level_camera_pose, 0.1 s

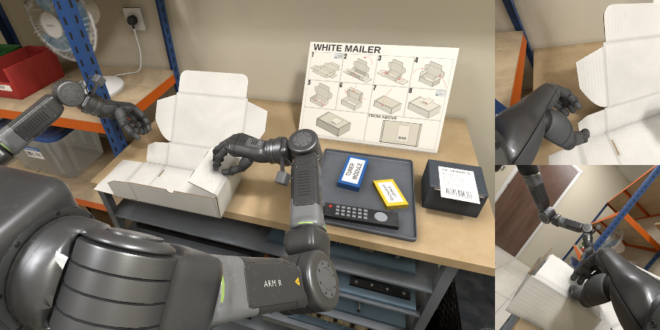R -102 517 645, -63 75 19, -72 -66 21, 8, tips 16 36 123, 21 59 126, 4 59 125, -12 59 121, -28 61 110. L -362 520 848, 52 81 -28, -32 -12 -94, 39, tips 15 -20 124, 21 -74 125, 4 -74 125, -12 -75 122, -28 -76 110. Base. Camera 1470, -4 62 78, 100 7 0
R475629411437575519428434521008t500500500i500500500m500500500r500500500l500500500 L409630462552581472468488406039t500500500i500500500m500500500r500500500l500500500 B500500500

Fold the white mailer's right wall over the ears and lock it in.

R474632411438576519427435521034t497474503 L412635462552581472468488406039
